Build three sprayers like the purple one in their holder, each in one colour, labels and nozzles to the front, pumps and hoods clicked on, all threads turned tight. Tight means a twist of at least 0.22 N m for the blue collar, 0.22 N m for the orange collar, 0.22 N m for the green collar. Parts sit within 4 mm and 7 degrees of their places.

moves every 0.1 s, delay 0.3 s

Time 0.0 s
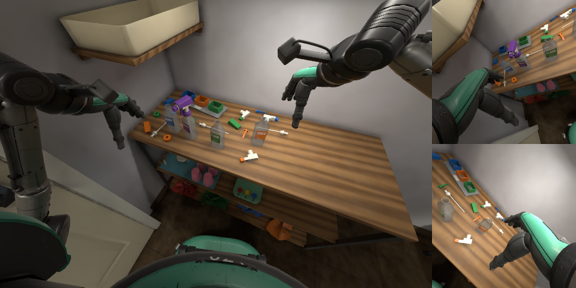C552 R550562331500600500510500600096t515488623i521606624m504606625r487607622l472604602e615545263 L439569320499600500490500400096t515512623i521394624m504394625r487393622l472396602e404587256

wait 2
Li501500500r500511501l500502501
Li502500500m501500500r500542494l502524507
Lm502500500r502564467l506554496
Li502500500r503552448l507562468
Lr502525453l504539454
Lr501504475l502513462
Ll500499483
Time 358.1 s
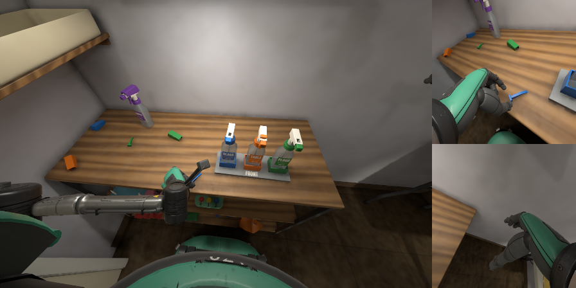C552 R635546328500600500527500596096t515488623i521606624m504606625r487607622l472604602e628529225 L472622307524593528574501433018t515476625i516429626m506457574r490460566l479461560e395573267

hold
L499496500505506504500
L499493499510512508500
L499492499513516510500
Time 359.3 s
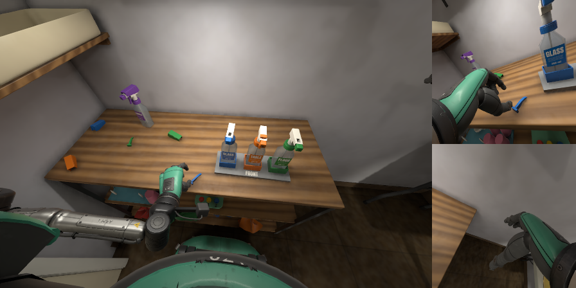C552 R635546328500600500526500596096t515488623i521606624m504606625r487607622l472604602e628529225 L472615310515582556510555417018t515476625i516429626m506457574r490460566l479461560e386563262

L500495502522530524500
L499496501522529525500
L499498500523529525500
L499501499524529524500
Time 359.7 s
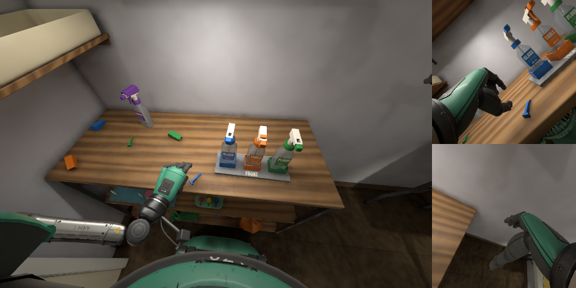C552 R635547328500600500527500596096t515488623i521606624m504606625r487607622l472604602e628529225 L473612311517567572455570445018t515476625i516429626m506457574r490460566l479461560e380554258

L499503499525528523500
L498506498526528523500
L497509497527528522500
L497515496527528520500
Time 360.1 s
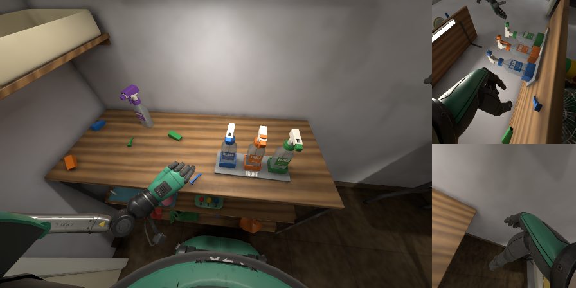C552 R635547328500600500527500596096t515488623i521606624m504606625r487607622l472604602e628529225 L473611311527548583419558493018t515476625i516429626m506457574r490460566l479461560e377547254

L498518496525527518500e504500512
L498519497520523514500
L499517499515519511500
L499518498512515509500
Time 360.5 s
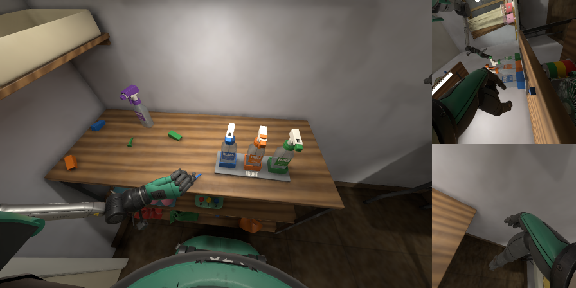C552 R635546328500600500527500596096t515488623i521606624m504606625r487607622l472604602e628529225 L473616309548527584413525542018t515476625i516429626m506457574r490460566l479461560e377546256

L499517499511513508500
L500511499507508505500
L500504500
hold
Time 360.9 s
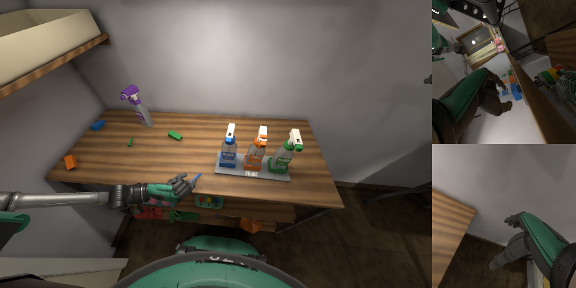C552 R635546328500600500527500596096t515488623i521606624m504606625r487607622l472604602e628529225 L473623308563519575423502564018t515476625i516429626m506457574r490460566l479461560e379547261

hold
hold
hold
L500499500
hold
L501499500
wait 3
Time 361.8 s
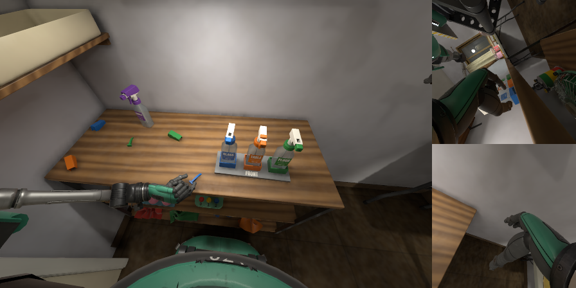C552 R635547328500600500527500596096t515488623i521606624m504606625r487607622l472604602e628529225 L473624308564519574425499566018t515476625i516429626m506457574r490460566l479461560e379547261

L500506500
L499512500500501500500
L499515500
L500513500
L500508500
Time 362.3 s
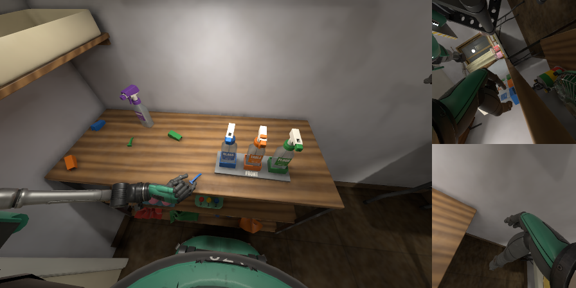C552 R635546328500600500527500596096t515488623i521606624m504606625r487607622l472604602e628529225 L474626308565519574425499566018t515476625i516429626m506457574r490460566l479461560e380549263

hold
hold
Lt500497500i499504500
Lt500495500i500506500
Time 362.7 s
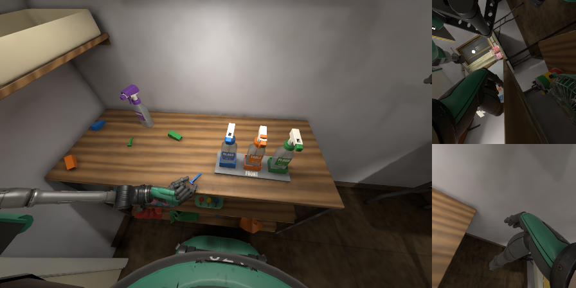C552 R635547328500600500527500596096t515488623i521606624m504606625r487607622l472604602e628529225 L473630308565519574425499566018t515476625i516429626m506457574r490460566l479461560e382551264

Lt500495500i500506500
Lt500495500i500507500
Lt500495500i500506500
Lt500496500i501507500
Lt500499500i500503500
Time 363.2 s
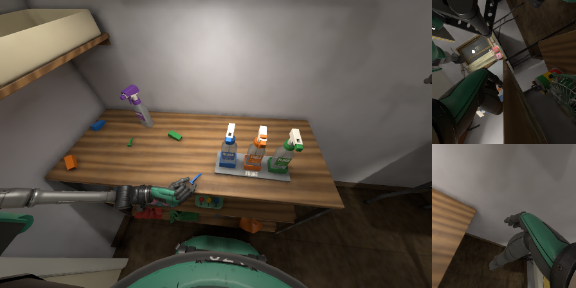C552 R635547328500600500527500596096t515488623i521606624m504606625r487607622l472604602e628529225 L473630308565519574425499566011t515472625i515435626m506457574r490460566l479461560e382551264

Lt500495499i501507498m500500499r500500499l500500499
Lt501490497i502511496m500500497r500500497l500500497
Lt501486496i502514495
Lt501486495i502512495m500500497r500500497
